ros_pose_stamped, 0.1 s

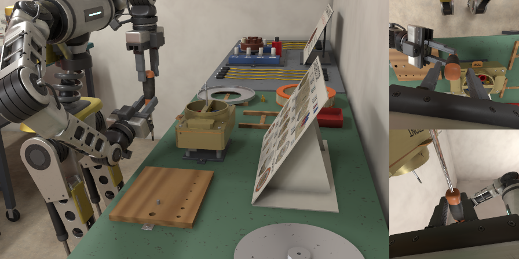R 285 -87 179, 23 91 36, -97 25 -1, 27. L 287 -76 252, 0 0 -100, 26 97 0, 50. Base. Camera 693 -1163 529, -24 90 -36, 97 24 -4
right_pose: {position: {x: 0.2852, y: -0.0871, z: 0.1792}, orientation: {x: -0.351, y: 0.446, z: 0.502, w: 0.653}}
right_gripper: {position: 0.0270}
left_pose: {position: {x: 0.2873, y: -0.0758, z: 0.2517}, orientation: {x: 0.130, y: 0.992, z: -0.001, w: 0.000}}
left_gripper: {position: 0.0500}
base: {forward: 0.0000, left: 0.0000, turn_left: 0.000}

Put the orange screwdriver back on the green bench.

right_pose: {position: {x: 0.2872, y: -0.0911, z: 0.1804}, orientation: {x: -0.351, y: 0.454, z: 0.498, w: 0.650}}
right_gripper: {position: 0.0142}
left_pose: {position: {x: 0.2921, y: -0.0522, z: 0.2817}, orientation: {x: 0.173, y: 0.985, z: -0.001, w: 0.000}}
